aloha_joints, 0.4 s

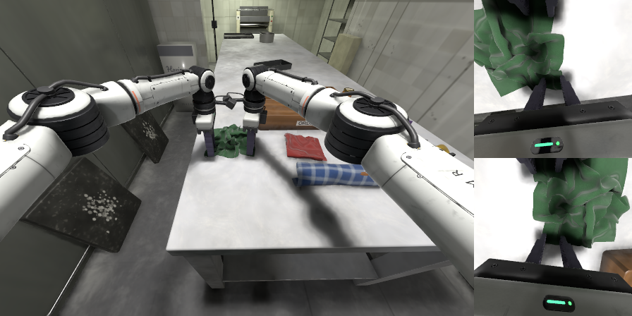R joints 91 -5 -97 27 96 -88 -47, 622 -55 17, 0 -1 -100, 98 -20 0, 36. L joints 94 6 -103 43 101 -84 -54, 616 99 17, 1 0 -100, -100 -1 -1, 37. Torso joints 398. Base. Head 0 45. Camera 151 0 430, 71 0 -71, 0 -100 0
[1.639, 0.113, -1.789, 0.751, 1.766, -1.473, -0.941, 0.29, 1.587, -0.090, -1.686, 0.466, 1.678, -1.536, -0.816, 0.28, 0.398, 0.000, 0.000, 0.000, -0.001, 0.784]

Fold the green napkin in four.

[1.633, 0.113, -1.789, 0.751, 1.764, -1.469, -0.941, 0.29, 1.579, -0.091, -1.686, 0.462, 1.675, -1.530, -0.818, 0.28, 0.398, 0.000, 0.000, 0.000, -0.003, 0.783]
